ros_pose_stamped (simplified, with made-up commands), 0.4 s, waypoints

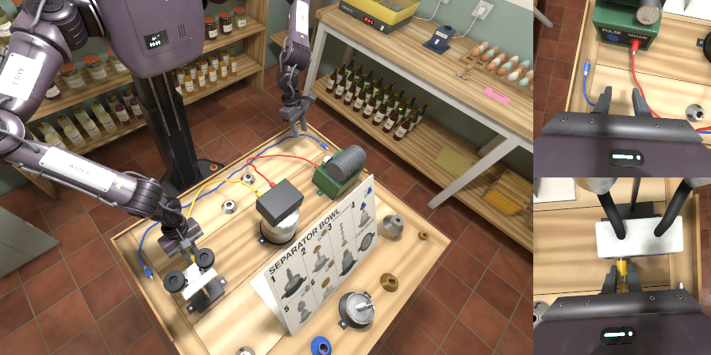R 562 -272 52, 40 -3 -92, 0 -100 3, 16. L 447 298 133, 44 9 -90, 11 -99 -4, 36. Base. Camera 852 -305 867, -37 41 -83, 67 74 7
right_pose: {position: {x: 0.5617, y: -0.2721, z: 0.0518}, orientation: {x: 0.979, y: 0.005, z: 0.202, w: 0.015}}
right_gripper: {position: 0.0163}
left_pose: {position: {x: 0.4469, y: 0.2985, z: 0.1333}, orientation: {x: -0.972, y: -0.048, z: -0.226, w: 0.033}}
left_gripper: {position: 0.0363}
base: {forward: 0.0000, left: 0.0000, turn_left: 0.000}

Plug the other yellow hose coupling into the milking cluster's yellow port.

right_pose: {position: {x: 0.5851, y: -0.2730, z: 0.0548}, orientation: {x: 0.972, y: 0.003, z: 0.233, w: 0.017}}
right_gripper: {position: 0.0001}
left_pose: {position: {x: 0.4469, y: 0.2987, z: 0.1332}, orientation: {x: -0.972, y: -0.048, z: -0.226, w: 0.033}}
base: {forward: -0.0005, left: 0.0000, turn_left: -0.001}
